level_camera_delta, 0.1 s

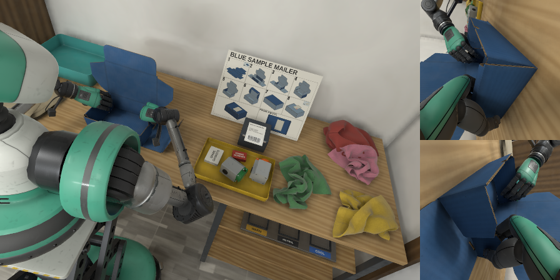R -131 814 803, 16 79 60, -96 -1 28, 0, tips 14 40 124, 22 54 125, 4 52 125, -12 51 121, -27 50 109. L -358 814 858, 23 78 59, -95 6 29, 30, tips 15 -25 125, 21 -71 126, 4 -69 125, -13 -69 121, -28 -71 109. Base. Camera 854, 10 75 66, 99 -14 0

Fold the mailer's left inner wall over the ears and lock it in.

R500504500499500500500t505514495i499494498m500497499r500498500l500499500 L500501500500500500498t500497500i500501500m500502500r500501500l500502500
